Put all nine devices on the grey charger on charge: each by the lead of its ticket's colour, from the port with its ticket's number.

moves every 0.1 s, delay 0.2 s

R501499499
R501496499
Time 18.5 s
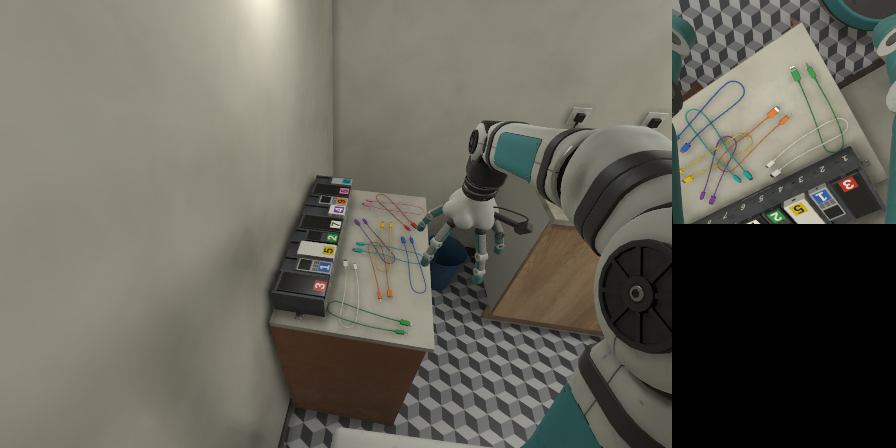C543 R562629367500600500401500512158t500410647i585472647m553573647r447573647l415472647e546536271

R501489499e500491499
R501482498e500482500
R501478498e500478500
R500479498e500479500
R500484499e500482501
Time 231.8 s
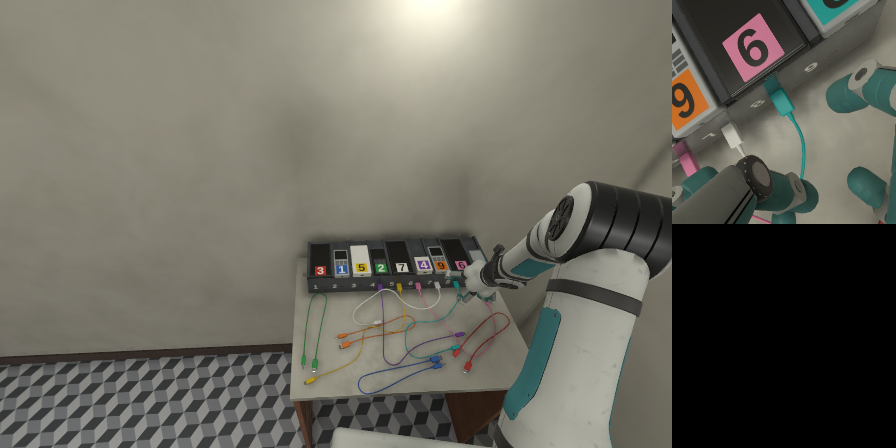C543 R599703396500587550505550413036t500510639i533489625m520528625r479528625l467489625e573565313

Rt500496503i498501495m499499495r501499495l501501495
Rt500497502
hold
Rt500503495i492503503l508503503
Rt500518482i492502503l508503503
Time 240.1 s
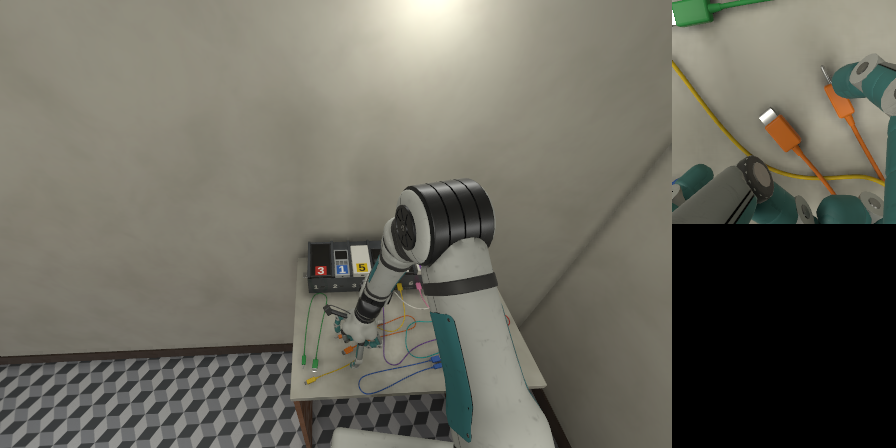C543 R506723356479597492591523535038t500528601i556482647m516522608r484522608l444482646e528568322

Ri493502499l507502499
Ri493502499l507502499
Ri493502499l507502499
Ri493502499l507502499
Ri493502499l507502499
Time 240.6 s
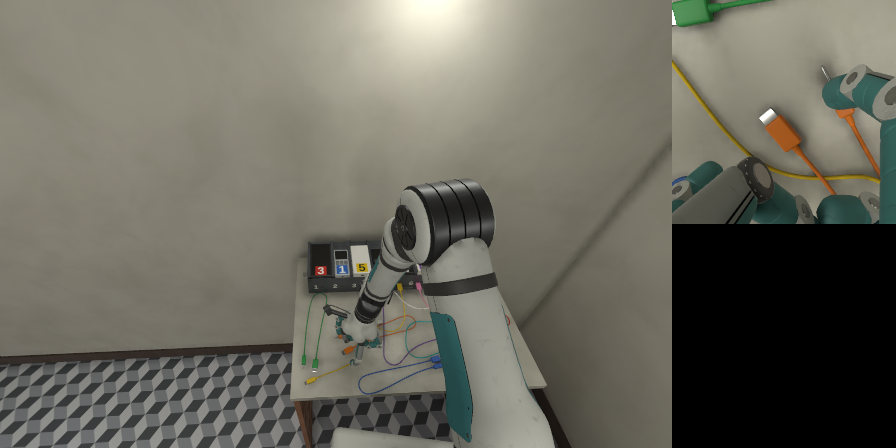C543 R506723356479597492591523535038t500528600i547484647m516522608r484522608l453484646e528568322

Ri493502499l507502499
Ri493502499l506502499
Ri494503498l506502498
Ri494503498l506502498
R500500499i492503498l508503498
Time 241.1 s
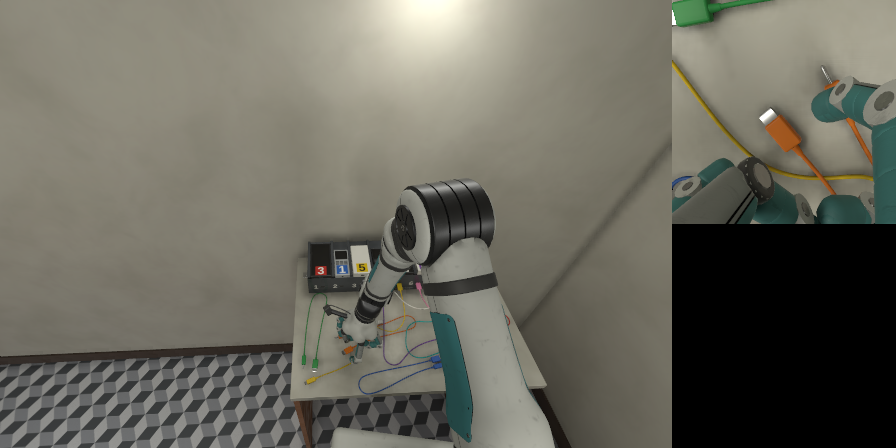C543 R506723355479597492591523535038t500528600i537487645m516522608r484522608l462487645e528568322

R500508499501498499500i492502497l508503497
R501515499501496499500i492502497l508503497
R501514500501495499500i492502497l508503497
R501509500501495498500i493503497l507502497
R500506499501496499500i493503496l507502496
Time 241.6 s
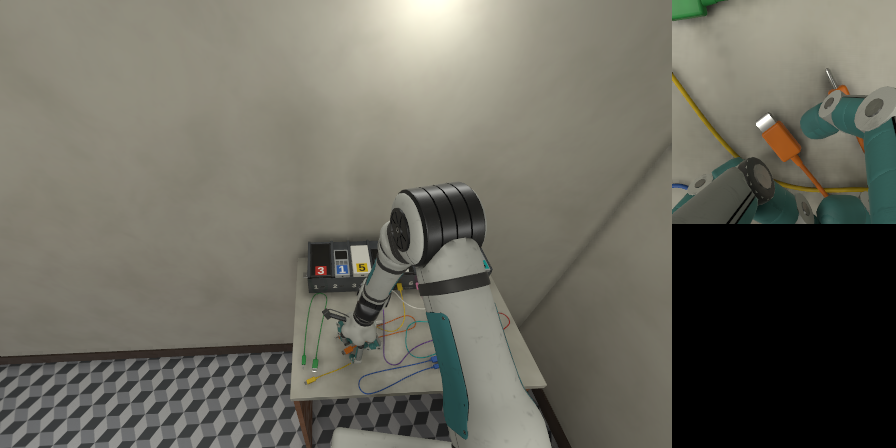C543 R506729356480598491589521540038t500528600i527491641m516522608r484522608l473491641e527572324

R500506499500498499500i493503496l507502496
R501505499500499499500i493502496l507502496
R501503499i493502496l507502496
Ri493502496l507502496
R501500499i493502495l506502496
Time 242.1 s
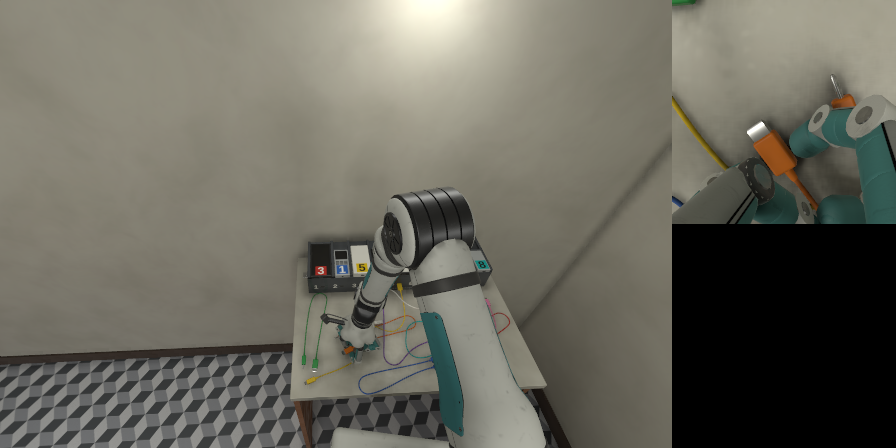C543 R506732356483598491588519544038t500528600i516495635m516522608r484522608l483494635e525575326

Ri494502495l506502495
Ri494502495l506502495
Ri493501495
R501498499
R501496499
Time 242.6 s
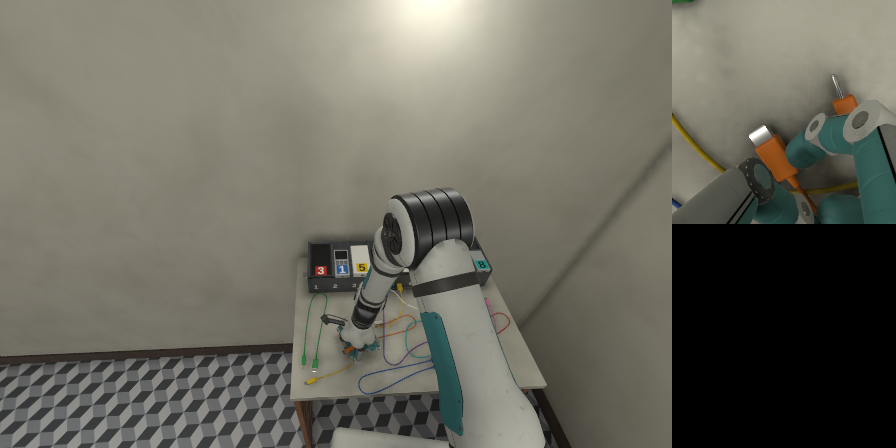C543 R506732356483598491588519544038t500528600i514497633m516522608r484522608l485496633e525575326

R500494499
R500491499
R501488499
R501483499
R501483499
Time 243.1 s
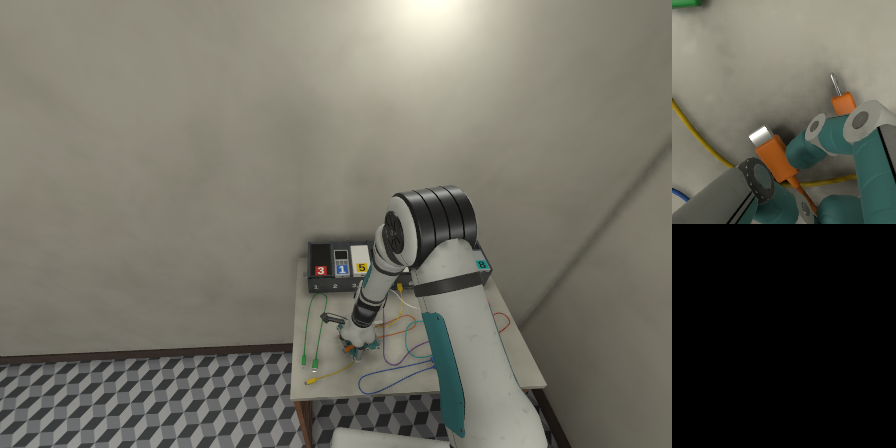C543 R506729356483598491588519544038t500528600i514497633m516522608r484522608l485496633e526572324

R501489499
hold
hold
Rm497496502r503496502
Rm495493503r505493503
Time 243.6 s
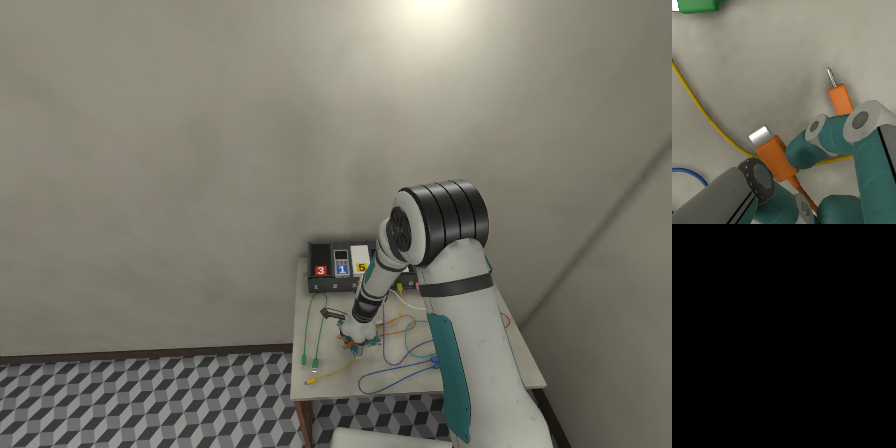C543 R506724356483598491588519544038t500528600i514497633m516522608r484522608l485496633e527569322

Rm498497505r501499506
Rm505507509r495507509
Rm507510509r493510509
Rm507509509r494509508
Rm504506507r496506507
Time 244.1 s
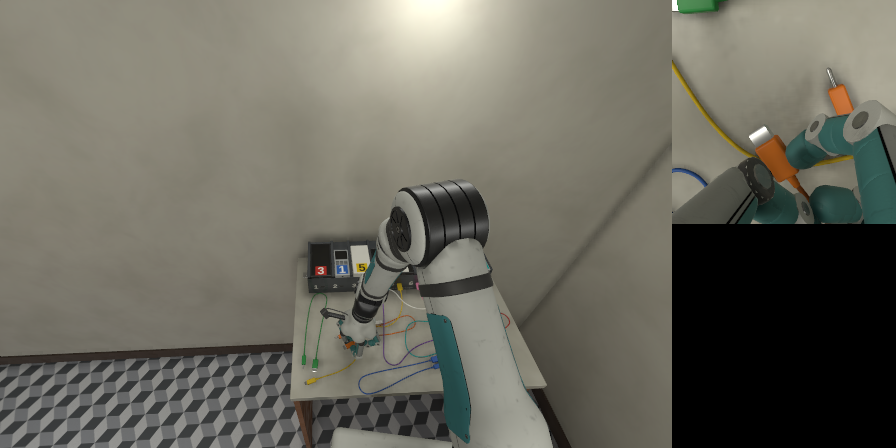C543 R506724356483598491588519544040t500528600i514497633m517523617r483523618l485496633e527569322

Rm503504506r497504506
Rm503504506r497503506
hold
hold
R500497499t500500498m501502503r499502503
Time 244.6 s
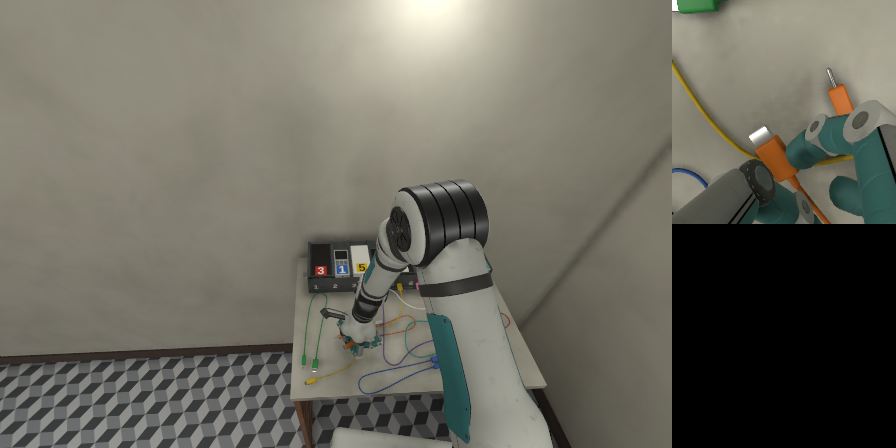C543 R506724356483598491588519544052t500528600i514497633m522531627r478530627l485496633e527569322

R500496499t500500499r499502503
R501496499m501502503r499502503
R501498499t500500501m501502503r498502503
Rm501502503r498502503
Rm502502503r498502503
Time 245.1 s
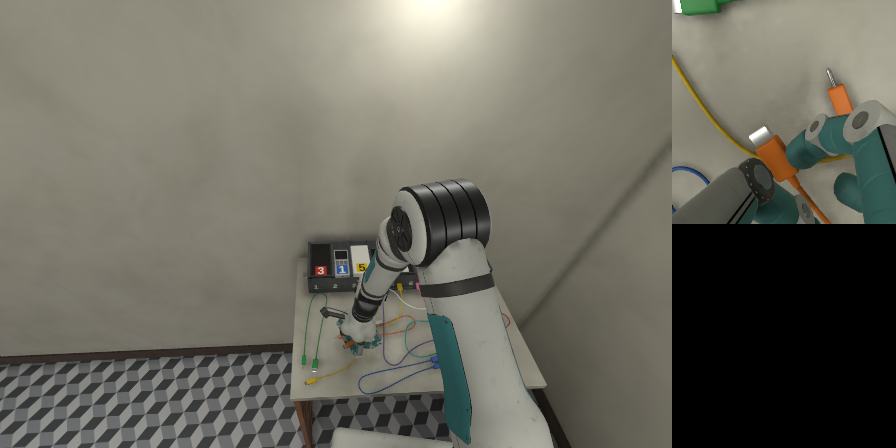C543 R506723356483598491588519544057t500528600i514497633m524534631r476533632l485496633e527568321

Rm498496502r503497502
Rm498496502r503497502
Rt500500499m498496502r503497502
Rm497497502r503496502
Rm497496501r503495501
Rm496496500r504495500
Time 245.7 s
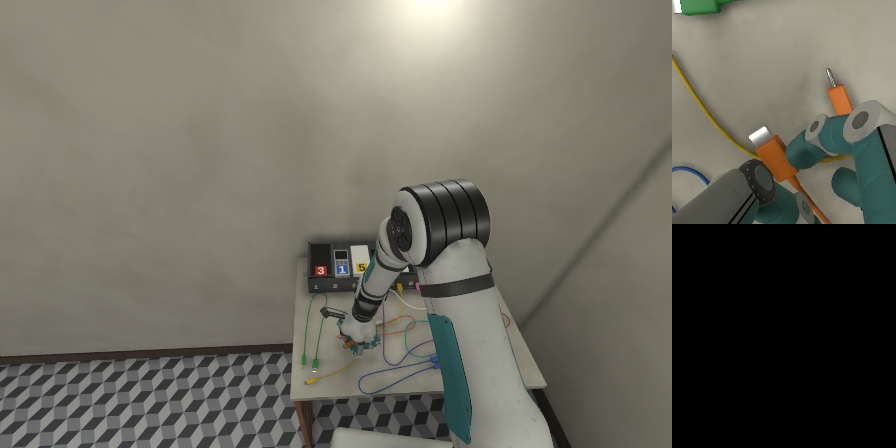C543 R506723356483598491588519544054t500528600i514497633m523531635r477532635l485496633e527568321

Rm496495500r504494499
Rt500500501m496495499r504494498
Rm496495499r504494498
hold
hold
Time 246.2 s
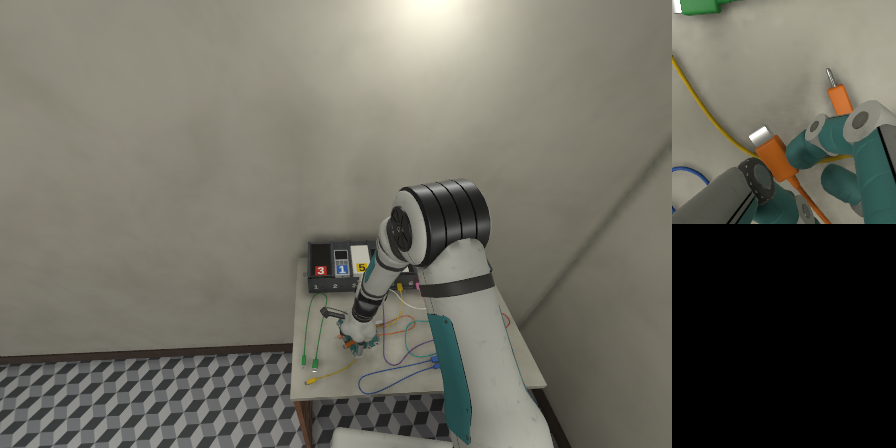C543 R506723356483598491588519544044t500528599i514497633m518526635r482525635l485496633e527568321

Rt500500499m498496501r503496501
Rt500500498m498496501
Rt500500499m496494498r504494498
Rm495494496r505494496
Rt500500501m495493496r505493496
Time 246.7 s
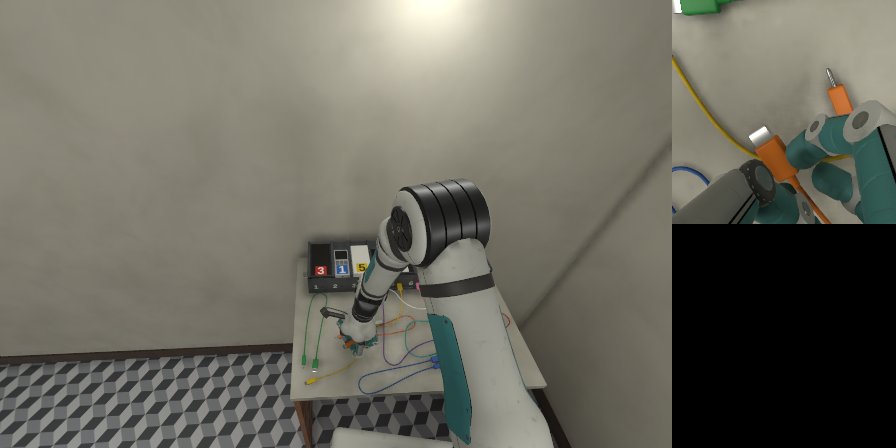C543 R506723356483598491588519544034t500528599i514497633m515520636r486519635l485496633e527568321

Rm496494497r504494497
Rt500500501m496494497r504494497
Rm496495497r504494496
hold
hold
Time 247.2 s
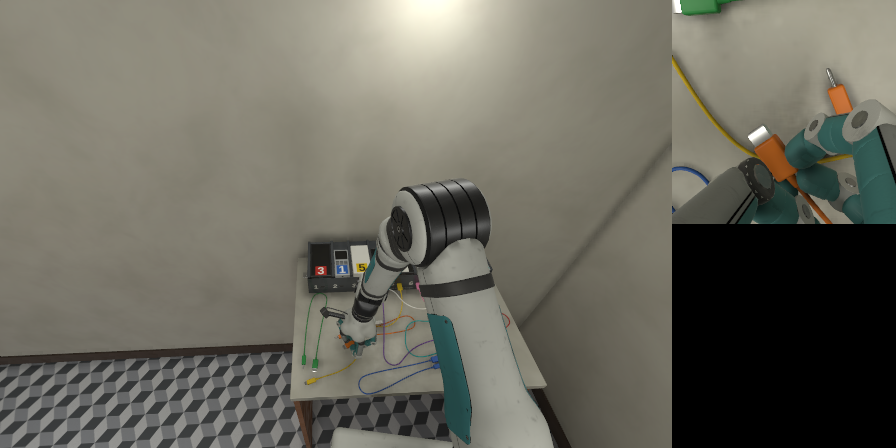C543 R506723356483598491588519544022t500528600i514496633m509512631r491512631l485496633e527568321

R496489499501500501500t500500499
R490477498503500501500
R482462497505501502500
R479451498506503502500
R492448500507507503500
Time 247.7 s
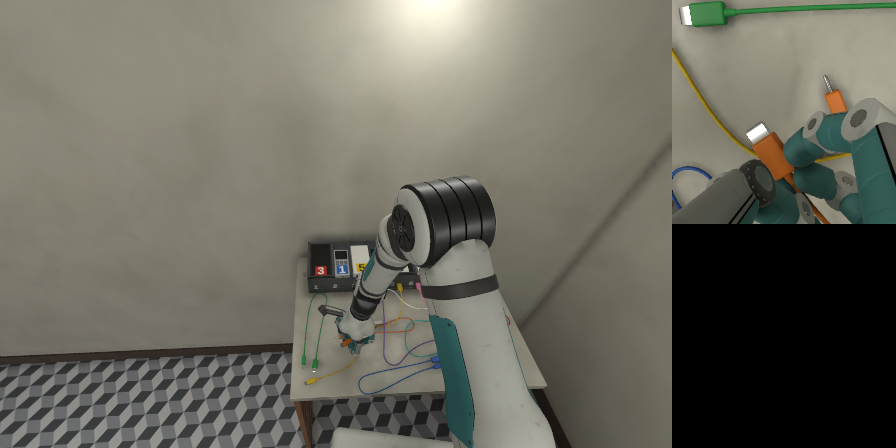C543 R503718355482598493588519544021t500528599i514495633m509511631r491511631l485496633e526564318

R510454504505513503500t500500501r504497497
R533473508501521502500
R551492511498526501500
R559503512496529501500
R560507511496530501500
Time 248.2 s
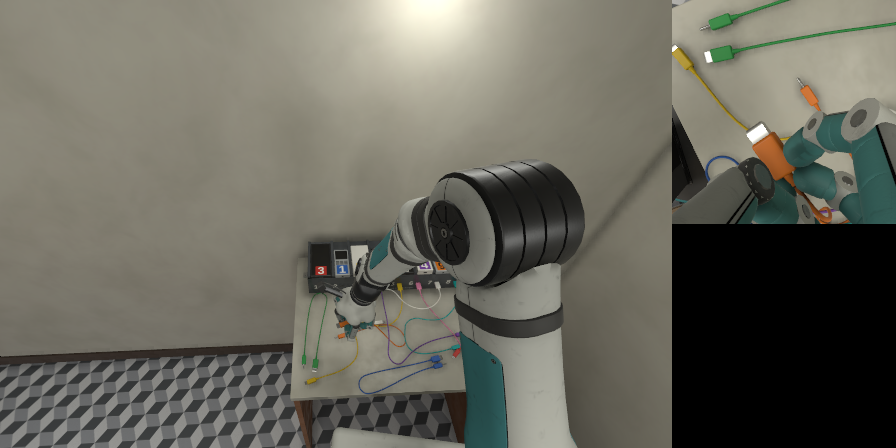C543 R508695359479597507596519522021t500528600i514495633m509511631r491510631l485496633e535548301

R559509510496530501500
R559509510496530501500
R559510510497531501500
R559510511498531501500
R559510510498530501500
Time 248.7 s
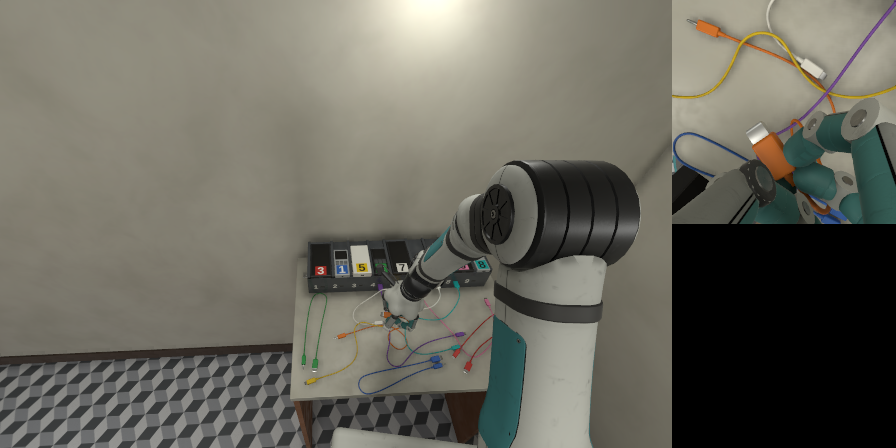C543 R537699364480597510593522470021t500528600i514495633m509510631r491510631l485496633e546551305

R558510511498529501500
R558511511499528501500
R558511511500527501500
R558511511501526501500
R557511512501525501500
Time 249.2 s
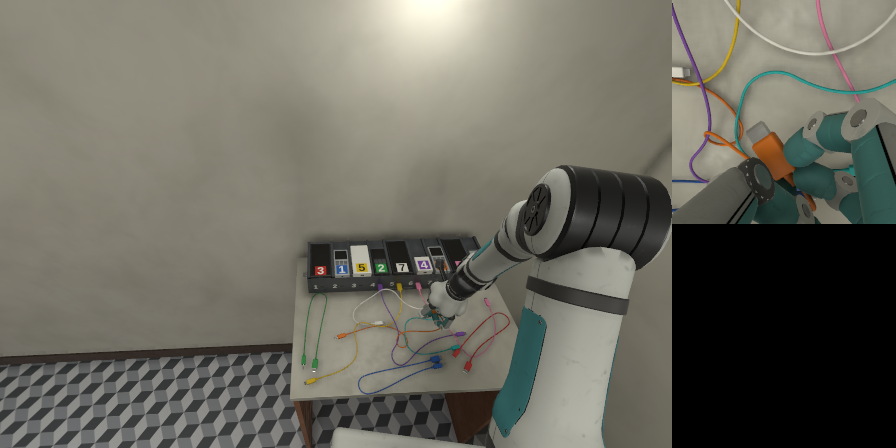C543 R572706371485597517557523421021t500528600i514495633m509510631r491510631l485496633e565559311

R557512513502524501500
R556513515502522501500
R553514520503520500500
R547516526504517499500
R531519536505512499500
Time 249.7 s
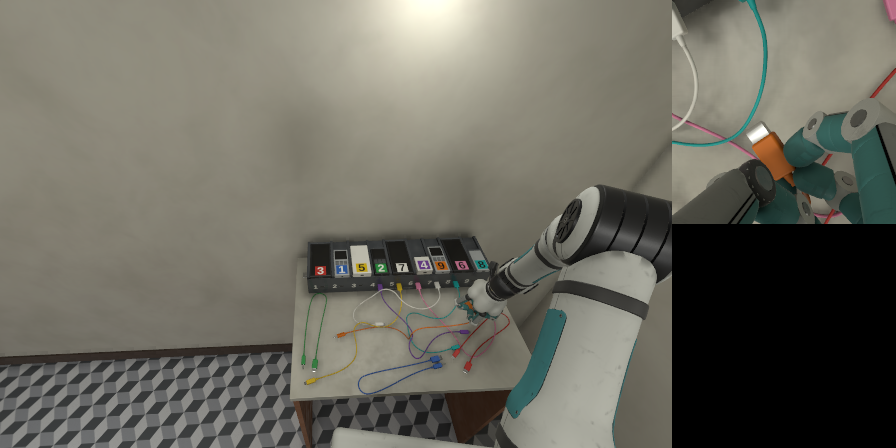C543 R603713380492597525516526405021t500528600i514495633m509510631r491510631l485496633e580570315

R515521545505507499500
R504518540504503499500
R498512527503501499500
R497504513
R498500504
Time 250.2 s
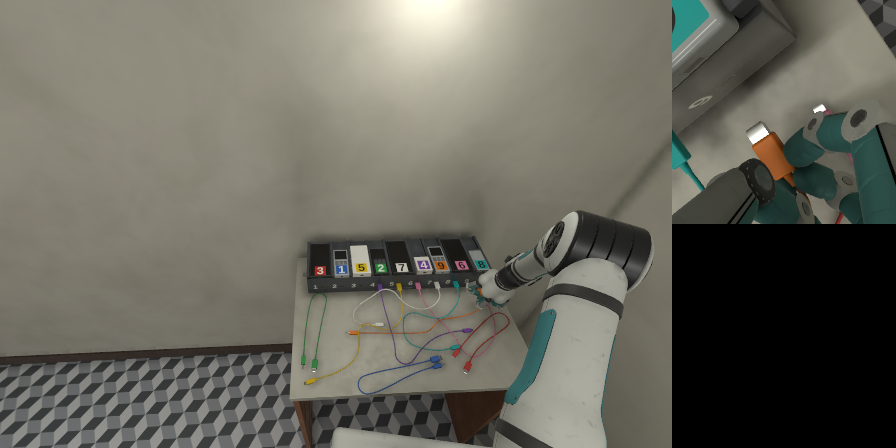C543 R616724399497595532500532405020t500528600i514495633m509510631r491510631l485496633e584587323

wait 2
R499499499
hold
R499499499
R498499499
hold
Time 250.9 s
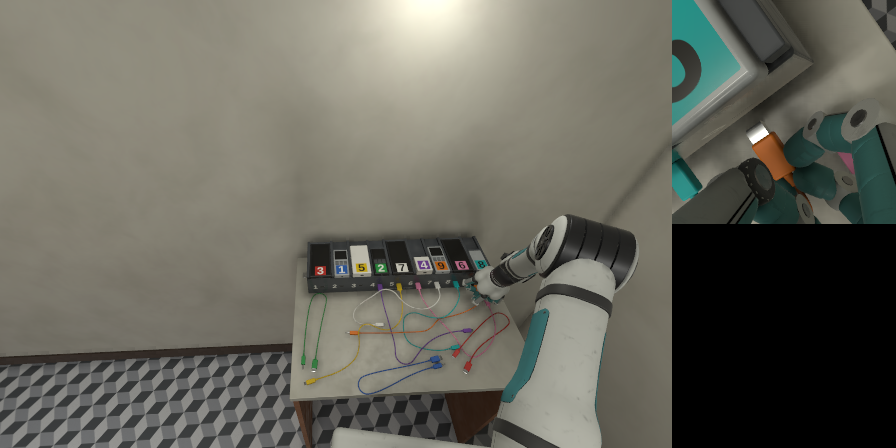C543 R615724402498594533500533406021t500528600i514495633m509510631r491510631l485496633e584587324

hold
hold
R501499500502499499500
R502499501
R502499503
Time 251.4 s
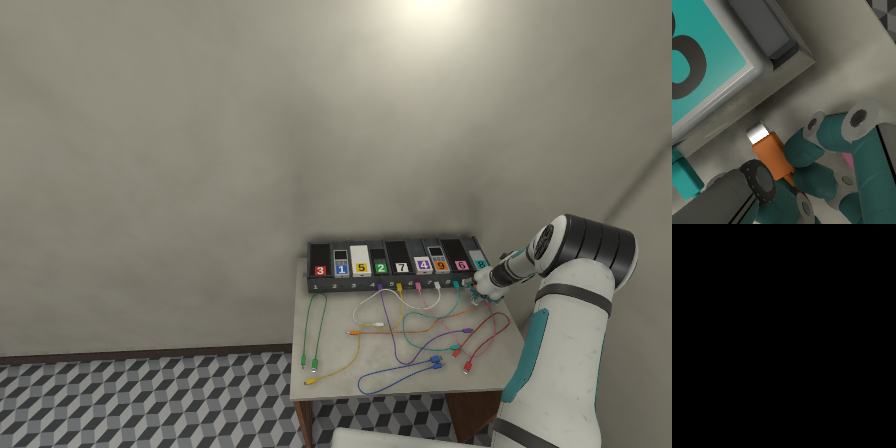C543 R615724402498594534501534406020t500528600i514495633m509510631r491510631l485496633e584587324

R500499505501500500500
R499499505
R499499504
R499499504503500501500
R499498503507500501500
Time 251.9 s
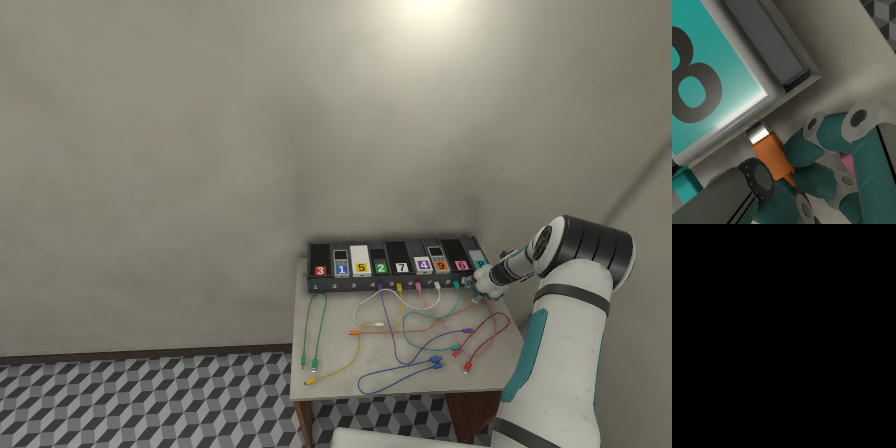C543 R615724404498593535501536407020t500528600i514495633m509510631r491510631l485496633e583588324

R500497504508500500500
R500497505508500500500
R500497506508500500500
R501497507507500500500
R501497508
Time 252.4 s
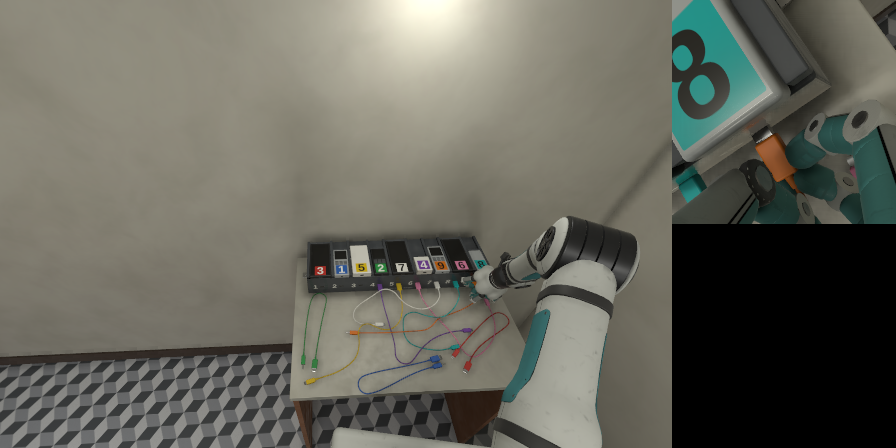C543 R615724406497588547501547412022t500528600i514497633m509511631r491512631l485497633e585588324

R500496509
R500495510i494500496r503494497l506499497
R500496510i493500495r503494497l506499496
hold
R500497508
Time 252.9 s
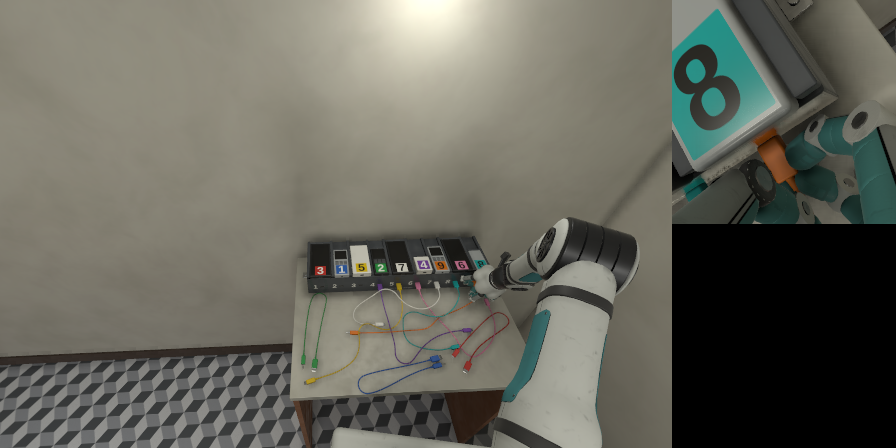C543 R615724408497587549501549413023t500528600i513497633m508513631r491513631l485498633e585589324

R500497508501500499500
hold
hold
R501497503t500500499
R501498499i496500497m499497499r502496498l504499498
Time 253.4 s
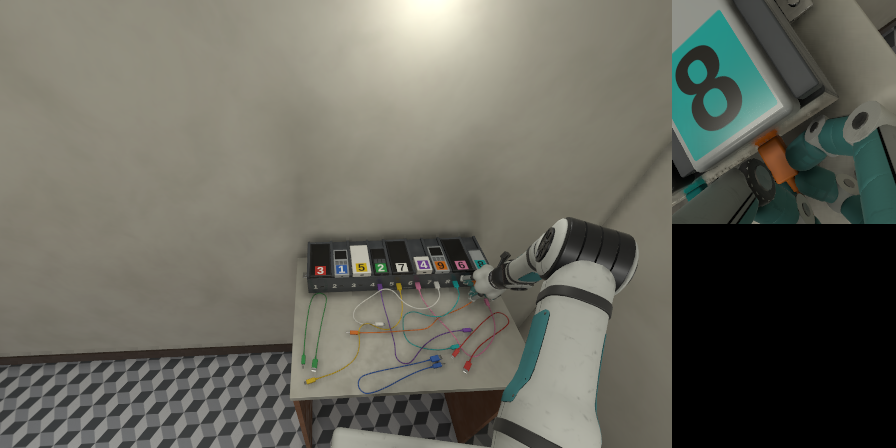C543 R615724409497587549501550413023t500528600i513497633m508513631r491513631l485498633e585589325

R500498499t500500501
Rt500500501l504501497
R500498500t500499499m498498499
Rt500499500
Rt500499499i502499500m501502500r499502500l498499500
Rt500500498
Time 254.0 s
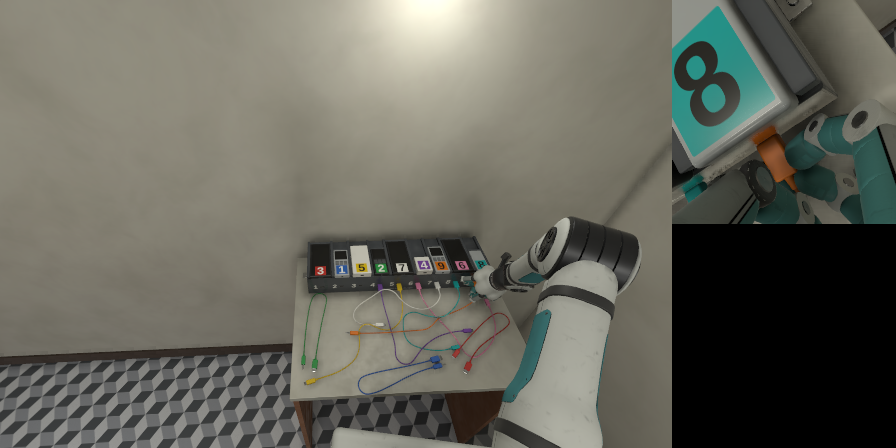C543 R615724407497587550501550413022t500528599i513496633m508512631r491512631l484497633e585588323

Rt500500498
Rt500501500i504499503m503503503r498504503l496498503
Ri504498503m503503503r498504503l496498503
Rt500501502i504498503m503503503r498504503l496498503
Ri504498503m503504503r497504503l496498503
Rt500500501i505498503r497504502l496498502
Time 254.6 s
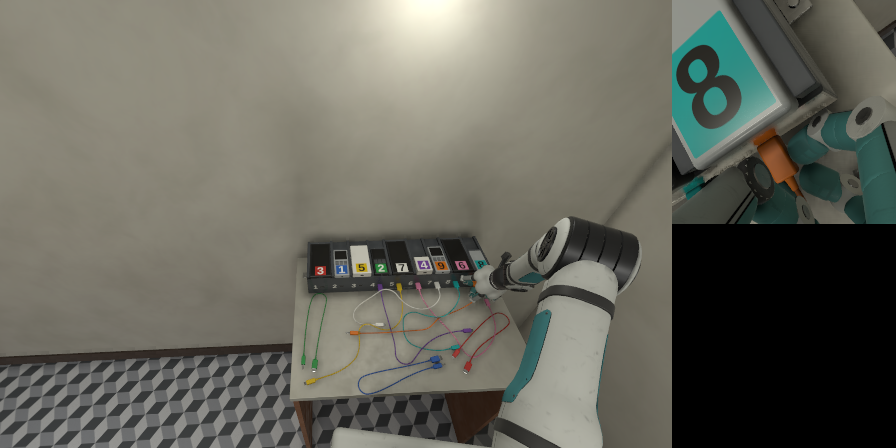C543 R615724408498587550501550413029t500528599i518495635m511516633r488517634l480495635e585588323

Rt500499500m503504502r497504502l496498502
Ri505498502m503504502r497504502l495498502
Ri505498502m503504502r497504502l495498502
Rt500500499i505498502m503504502r497504502l495498502
Rt500500498i505499502m503504502r497504502l495498502
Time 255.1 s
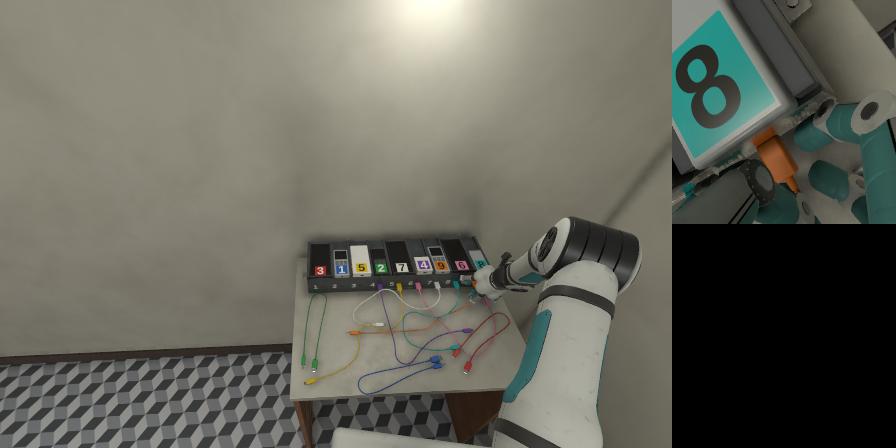C543 R615724407498587550501550413037t500527600i524492638m515521636r484522637l474492638e585588323

R500498498t500501501i520494506m512517506r487517506l480493505
R500495495i520494505m512517506r487517505l480493505
R500490491i521493504m513517505r487517504l480492504
R500483488i522493502m513517502r488516502l479491502
R500476485i520493501m511514502r491513502l479492500
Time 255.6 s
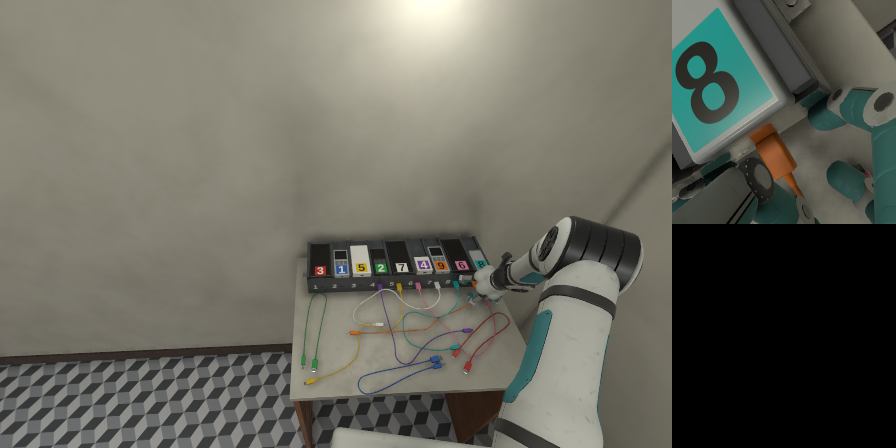C543 R615723406497587550501550413064t500528600i543486645m526537643r472538643l456487644e585586322

R500471483i516494501m508512501r493510502l483495500
R500468483i512496500m506509501r495508502l489497501
R500470487i509497500m505507501r495507501l494499502
R500476491i509497500m505506501r495507501l495499502
R500487495i507498500m504506501r495507501l494498501
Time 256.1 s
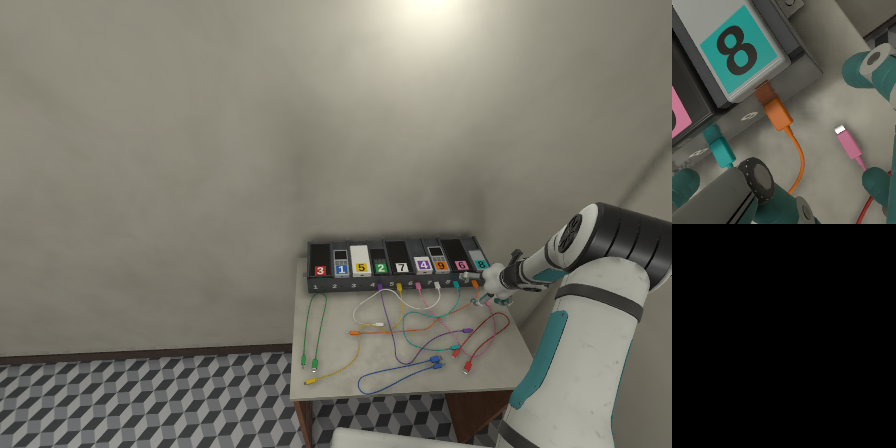C543 R616710399498586550501550414091t500528600i566479647m539554645r461554646l433478645e583574316

Ri507498500m504506501r495506500l493498500
Ri507498500m504506500r495506500l493498500
Rm504506500r496506500l494498500
Rt500497514i485505499m493490499r508490499l514504499
Rt500481539i455514481m475465481r526464481l544514481
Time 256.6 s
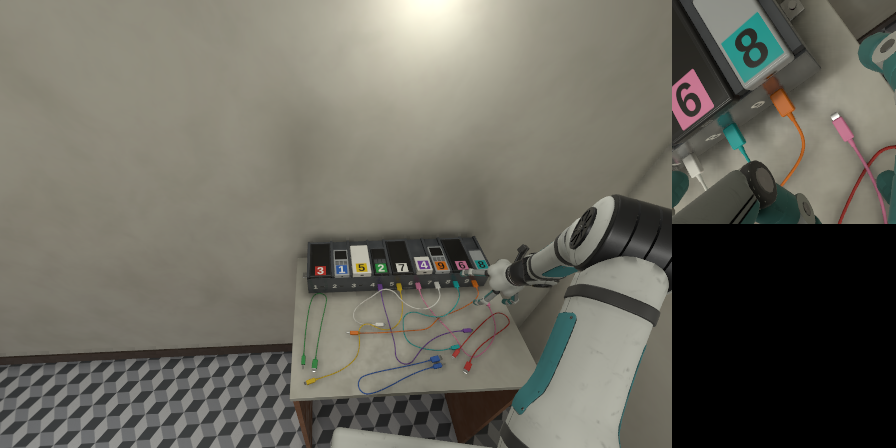C543 R616704397498587550501550413108t500528600i578475647m546564647r453565647l423475647e582570313

Rt500475541i449516464m470458464r531457464l550516464
Rt500476530
Rt500486512
Rt500494505l503501493
Ri499501496m499499496r501499495l502501495
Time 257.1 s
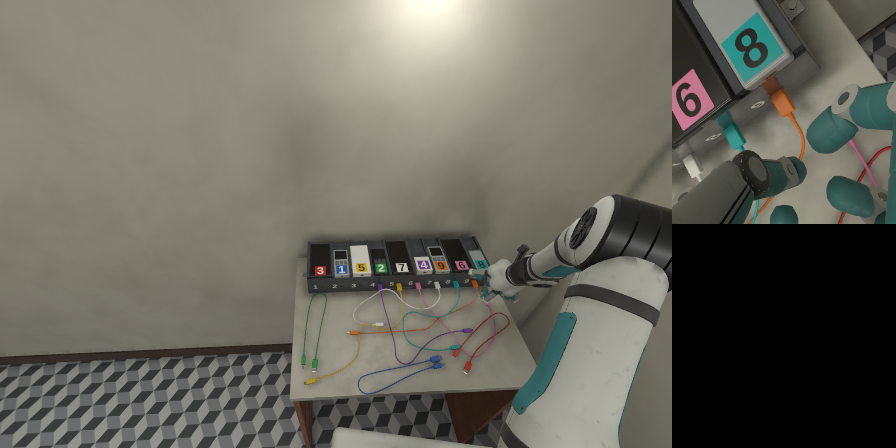C543 R616704397497587550501550413025t500504644i527491614m517523615r483523615l472491615e582570313

hold
hold
Rt500505495i492503503m500500499l508503503
Rt500519481i492503503l508503503
Rt500519480i502499507l498499507
Rt500517479i507497508l493497508
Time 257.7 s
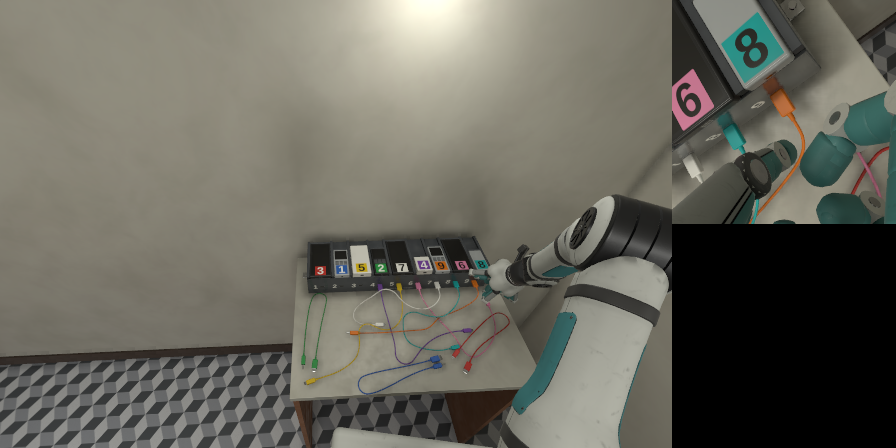C543 R616704397497587550501550413022t500503644i523493611m516522609r484522608l477493610e582570313

Rt500510480i509497509l491497509
Rt500507481i506498507l494498507
Rt500505481i504499507l496499507
Rt500503486i504499506l496499506
Ri504499506l497499506
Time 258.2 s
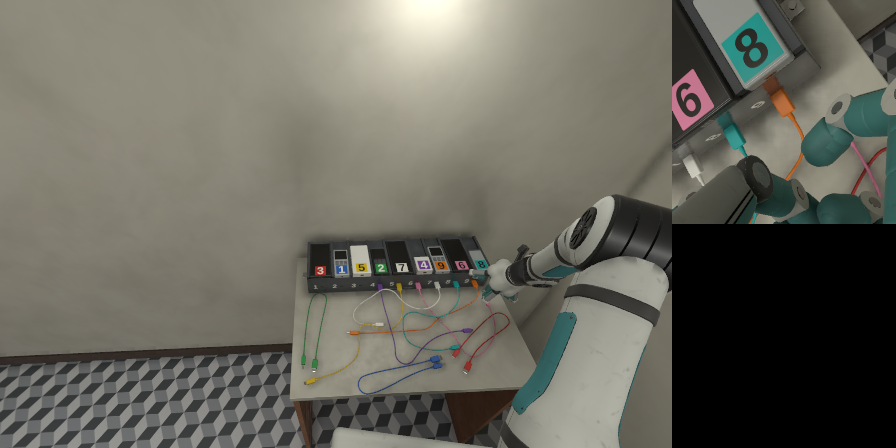C543 R616704397498587550501550413037t500526611i529491622m516522608r484522608l471491621e582570313

Ri504499506l496499506
Rt500500499i504499506l496499506
Ri504499506l496499506
R501499499i504498505l495498505
R503499498499500500500i505498505l495498505
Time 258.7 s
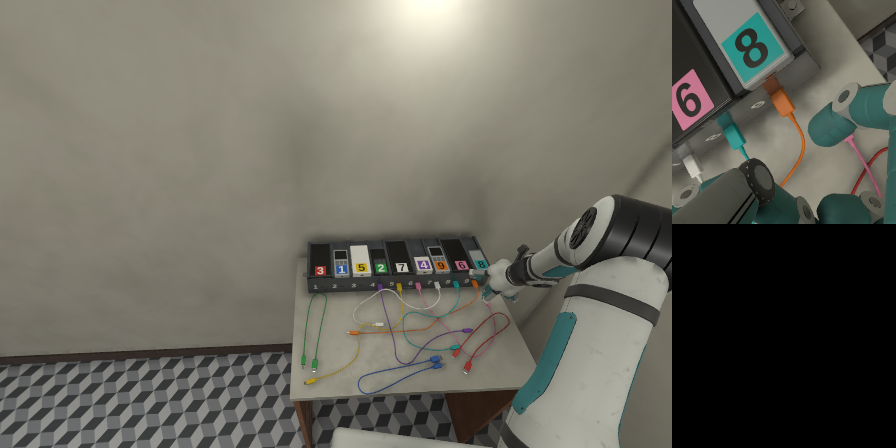C543 R616704397498587550501550413039t500529600i535489631m516522608r484522608l466489631e582570313

R506500497497499500500i505498505l495498505
R509508495494498500500i506498505l495498505
R512517494491498500500i506498504l495498505
R514522494489498499500i506498504l494498504
R513522494489498498500i506498504l494498504
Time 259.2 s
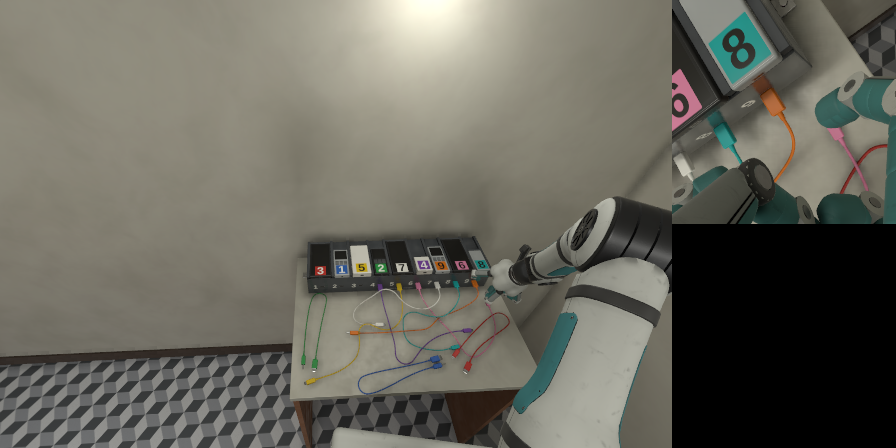C543 R618705396497589546502546411039t500528600i542486638m516522608r484522608l459486638e583571313

R508519495491498498500i506498504l494498504
R503515497493499498500i506498503l494498503
R501508499496499498500i506498503l493498503
Ri505498502l494498502
R500499499500500500500
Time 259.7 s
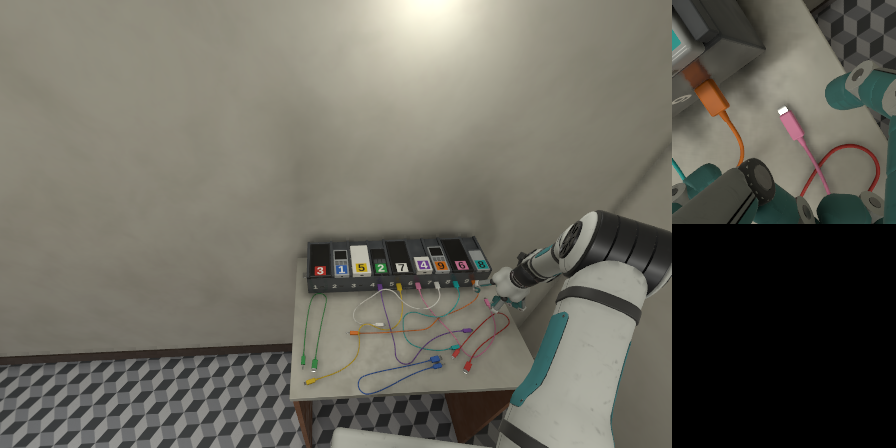C543 R624717393498596528506528404039t500528600i552483645m516522608r484522608l449483644e587582319

R499499499
hold
hold
hold
hold
Ri496502501l504502501
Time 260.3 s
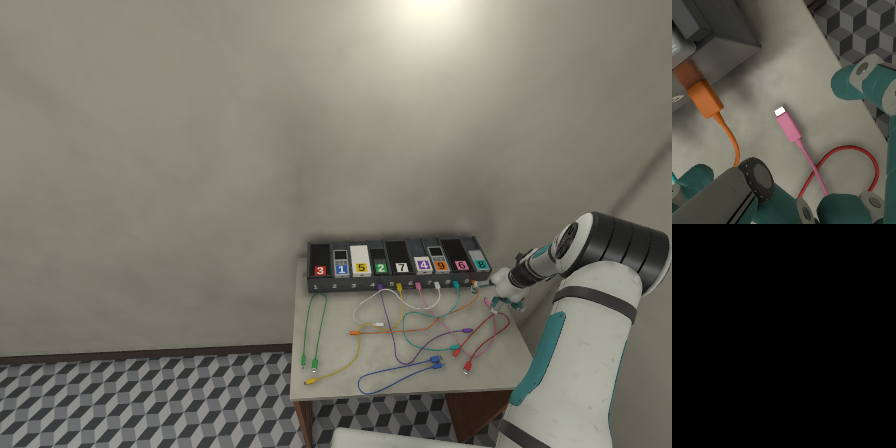C543 R624718393498596528507528404039t500528600i556482646m516522608r484522608l444482646e587582319

Ri498501501l503501501
Ri496502501l504501501
Ri493502499l507502499
Ri493502499l507502499
Ri493502499l507502499
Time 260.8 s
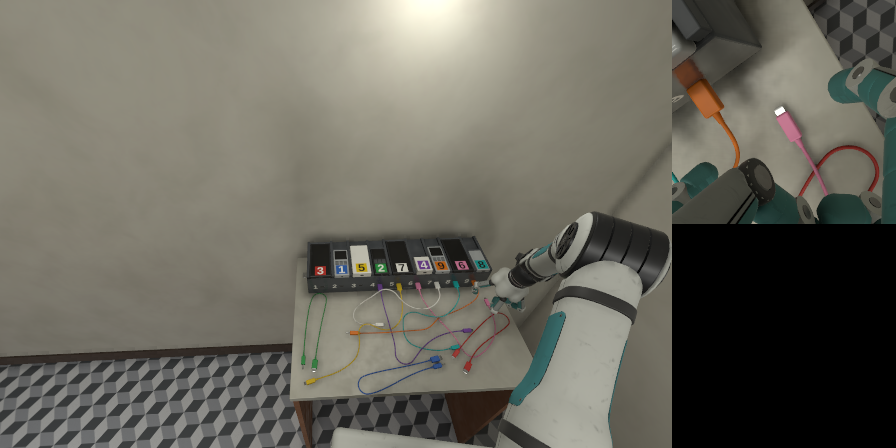C543 R624718393498596528507528404039t500528600i552483647m516522608r484522608l448483647e587582319

Ri493502499l507502499
Rt500500501i493502499l507502499
Ri493502499l507502499
Rt500499500i493502499l506502499
Rt500500499i494502498l506502498
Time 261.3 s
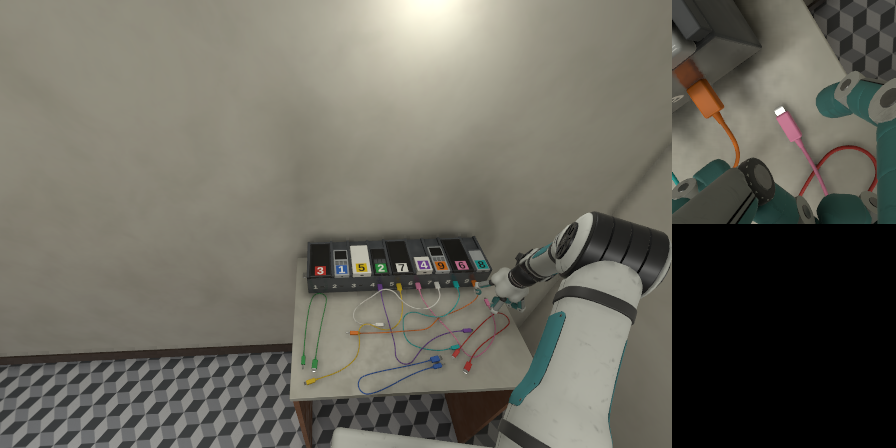C543 R624718393498596528507528404039t500528601i542486646m516522608r484522608l458486645e587582319

Ri494502498l506502498
R500502499i491503497l508503497
R499516499501502500500i492503497l508503497
R499529499501503500500i492503497l508503497
R499527498501503500500i492503496l508503497
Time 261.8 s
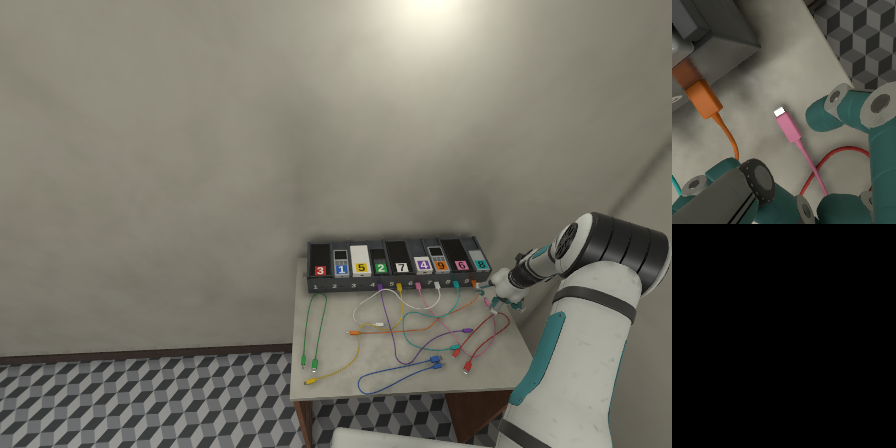C543 R624719393498596528506528404039t500528600i532489643m516522608r484522608l467489643e587582319

R499517499502504500500i492503496l508503496
R499512498502503500500i492503496l508503496
R499510498501502500500i492502496l508503496
R500506499i492502496l508502496
R500503500i493502495l507502495
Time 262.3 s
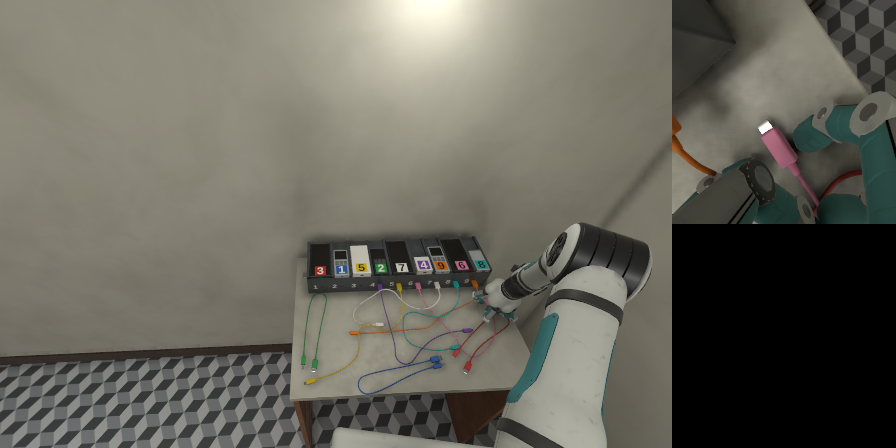C543 R623731393499595530500530405039t500528600i520494637m516522608r484522608l480494637e589591322

Ri493503495l507502495
Ri493503495l507502495
Ri493502495l507502495
Ri493502495l507502495
hold
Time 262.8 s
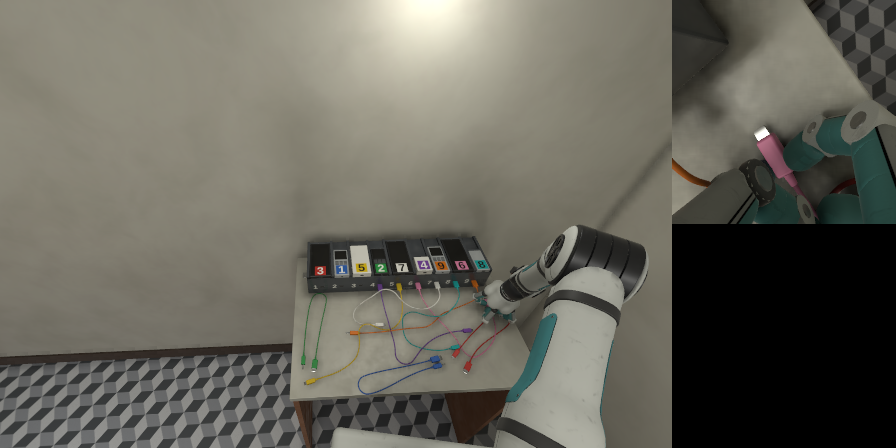C543 R623732393499595530500530405039t500528600i512497632m516522608r484522608l487496632e589592322

R499497499i493501495
R499494499i493500495
R500491499l507500495
R500489499
R500486499
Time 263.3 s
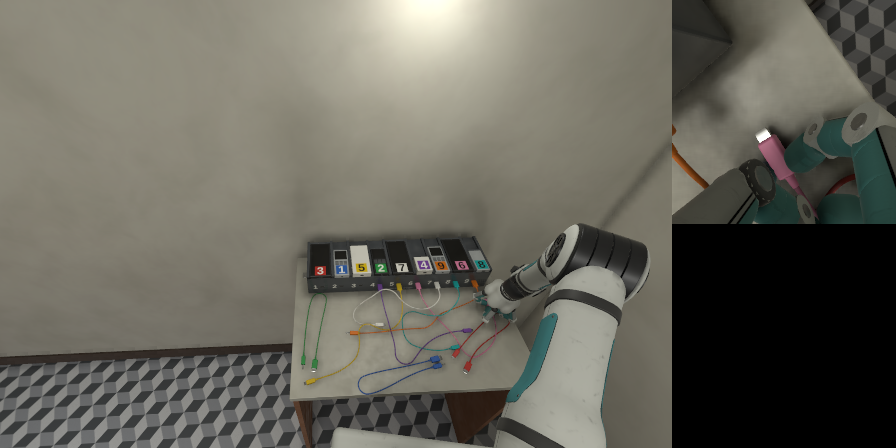C543 R623731393500595530500530405039t500528600i512498632m516522608r484522608l487497632e589591322

R500484499
R499489499
R499495499
hold
hold
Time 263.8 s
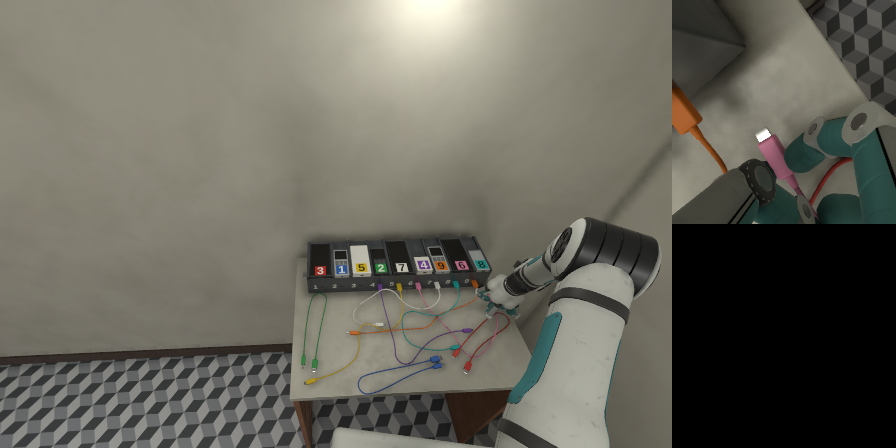C543 R623725393500595530500530405039t500528600i512498632m516522608r484522608l487497632e588586321

Rm495493503r505493503
hold
Rm501502507r499502507
Rm507509509r493509509
Rm508511510r492510510
Rm506508508r494508508
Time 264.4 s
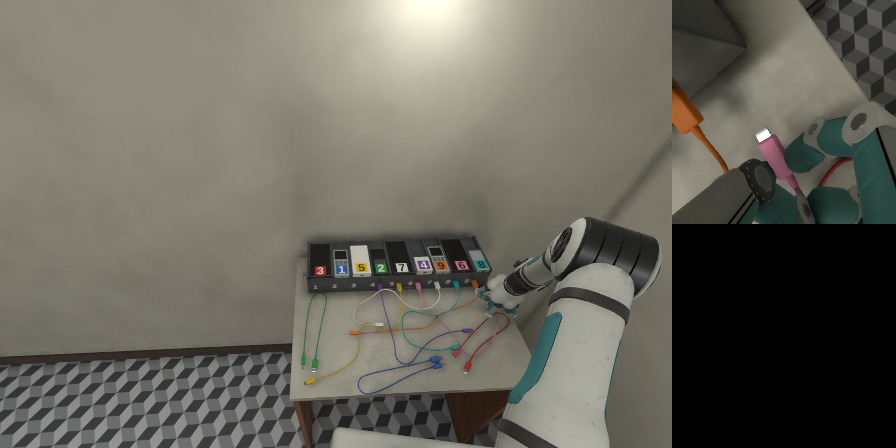C543 R623725393500595530500530405033t500528600i512498632m514519614r487519613l487497632e588586320

Rm503505507r496505507
Rm503504506r497504506
Rm502504506r498504506
hold
hold
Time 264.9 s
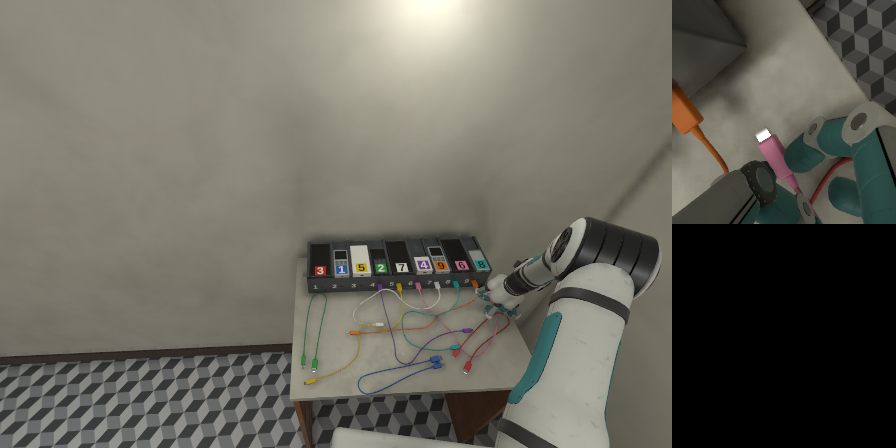C543 R623725393500595530500530405052t500528600i512498632m522530626r478529626l487497632e588586320

R500497499m502502503r498502503
R500496499
R500496499m502502503r498502503
Rm502502503r498502503
hold
